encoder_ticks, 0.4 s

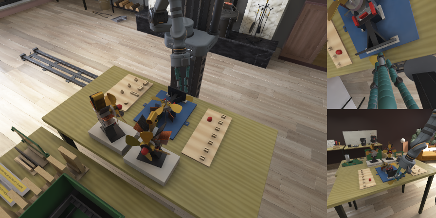R joints 55 -106 31 123 -56 3 86, 430 204 40, 29 30 -91, 36 -92 -19, 27. Torso joints 715. Base. Camera 1177 529 745, -59 -35 -73, -52 85 1
2670,838,2396,3449,1409,2087,3031,27,715,0,0,2048

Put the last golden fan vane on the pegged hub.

2712,802,2441,3405,1404,2081,3033,27,715,0,0,2048
